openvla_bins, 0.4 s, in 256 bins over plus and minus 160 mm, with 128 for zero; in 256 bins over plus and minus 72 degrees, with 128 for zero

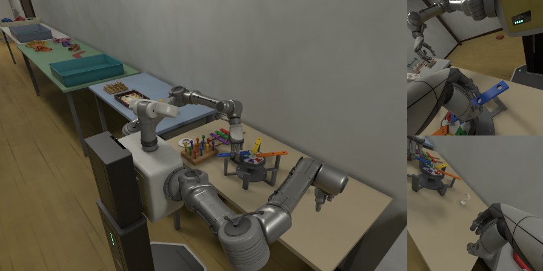R 420 249 994, 2 85 53, 51 -46 73, 28, tips 15 29 134, 26 73 135, 7 73 135, -11 43 71. L 155 90 1409, 1 85 53, -15 -52 84, 17, tips 16 -34 134, 26 -67 136, 7 -68 135, -12 -46 60. Base. Camera 952, -1 -85 -52

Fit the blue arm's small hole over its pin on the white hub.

128 128 128 128 128 128 69 128 128 128 128 128 128 128 128 128 128 128 128 127 135 131 128 128 128 7 128 126 127 128 129 128 127 129 128 128 128 128 128 128 128
